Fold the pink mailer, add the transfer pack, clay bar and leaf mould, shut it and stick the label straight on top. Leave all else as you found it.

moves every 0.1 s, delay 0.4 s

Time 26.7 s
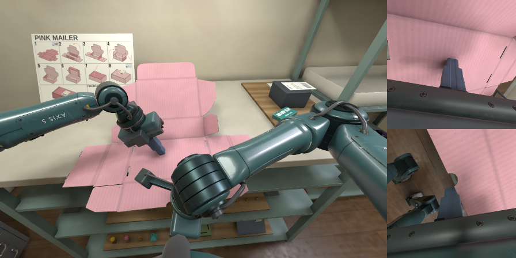C539 R491598295482595527510475596000e568549315 L476592338542590507590458507000e393548290

R498479523489521509500 L501515499
R497483527487522507500 L501513498
R497487530486523505500 L501511498
R497493533485524504500 L501511497
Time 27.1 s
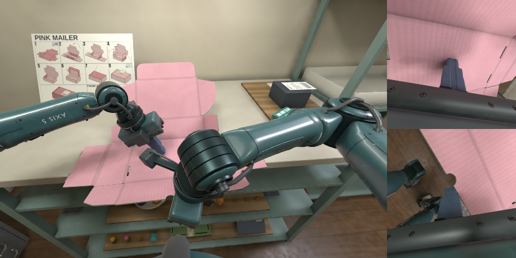C539 R491590296477595520523485596000e573547314 L476592338542590508590457508000e393548290

R497499533483524503500
R497504531483525502500
R497508529485525502500
R498515527489523502500
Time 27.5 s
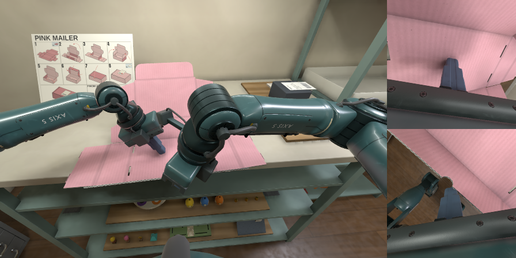C539 R490582305472595510551506586000e578547313 L476591339542590509590457508000e393548290

R499520524492519501500
R501516515496512500500
hold
hold
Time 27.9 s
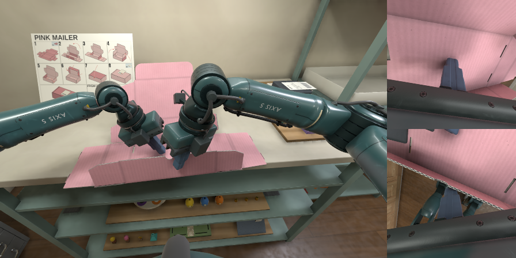C539 R489581316469595497576526560000e578550312 L476591339542590509590457508000e393548289

R502505501
R503497489499502500500
R504489474497504501500
R503491463496505503500
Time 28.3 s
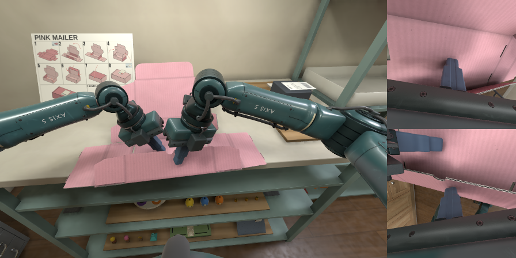C539 R488585322466594496584532544000e579552312 L476591339542590509590457508000e393548289

R502500459495507504500
R502511457493508506500
R501518460493508506500
R501514474495506504500
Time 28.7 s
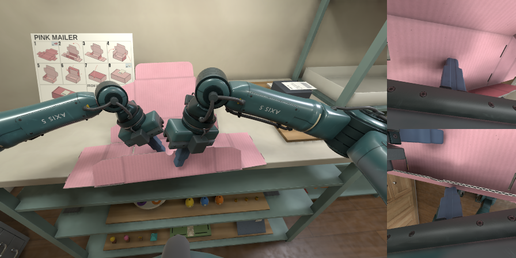C539 R489583317465594496585533541000e580552311 L476591338542590509590457508000e393548289

hold
R500501499
hold
L501511496
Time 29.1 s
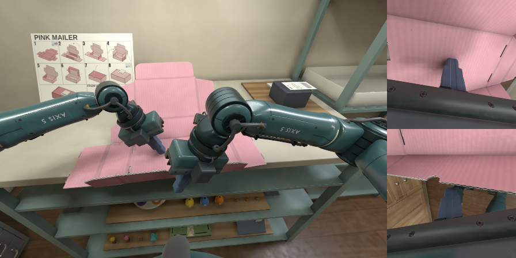C539 R489585299457590493586543529000e585557308 L476591339542590509590457508000e393548289

L502511491498499501500
L502511485498498501500
L502511485
hold
L501511494497500500500
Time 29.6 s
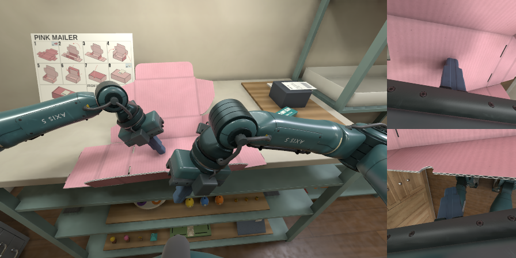C539 R490587296456589492586544526000e586558308 L476591338542590509590457508000e393548289

hold
hold
R500479501
R500457502
